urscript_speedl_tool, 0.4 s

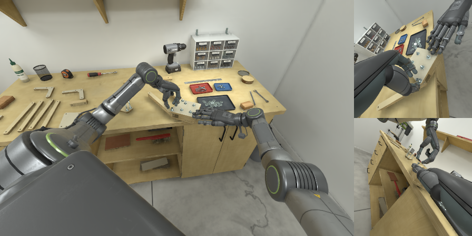R 176 634 565, -33 92 20, -80 -39 46, 27, tips 66 123 89, 30 164 123, 5 173 131, -20 166 123, -47 145 104. L -30 542 662, 0 100 0, -79 0 -62, 27, tips 18 -33 148, 28 -78 149, 7 -77 149, -12 -48 78, -26 -46 71. Camera 1545, 0 70 72, 100 0 0

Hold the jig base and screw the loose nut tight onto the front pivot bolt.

speedl(in_tool([0.000, 0.000, 0.000, 0.00, 0.00, 0.00]), a=5) # right
rq_move(227) # right
set_thumb([0.000, 0.000, 0.000]) # right
set_index([0.000, 0.000, 0.000]) # right
set_middle([-0.001, -0.001, 0.000]) # right
set_ring([0.000, 0.000, 0.000]) # right
set_little([0.000, 0.000, 0.000]) # right
speedl(in_tool([0.000, 0.002, 0.005, 0.01, 0.00, -1.03]), a=5) # left
rq_move(207) # left
set_thumb([0.000, 0.002, 0.000]) # left
set_index([0.000, -0.003, 0.000]) # left
set_middle([0.000, 0.005, 0.000]) # left
set_ring([0.000, 0.000, 0.000]) # left
set_little([0.000, 0.000, 0.000]) # left
